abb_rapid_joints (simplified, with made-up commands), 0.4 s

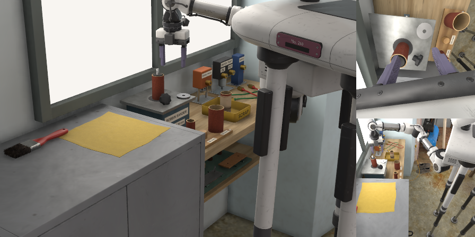R joints 42 110 -81 83 -71 102 -85, 786 20 258, 0 -1 -100, -78 -63 1, 66. Torso joints 569. Base. Camera -845 1050 815, 78 -50 -37, -54 -84 0
MoveAbsJ [41.8,110.2,-80.6,82.5,-71.1,102.1,-84.6], v10, fine, tool0;
g_MoveTo 65.5;
Set_torso [568.7];
Set_base [0.0,0.0,0.0];

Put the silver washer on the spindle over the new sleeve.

MoveAbsJ [48.7,107.2,-83.7,91.1,-72.8,96.4,-68.3], v200, fine, tool0;
Set_base [-0.1,0.1,0.0];
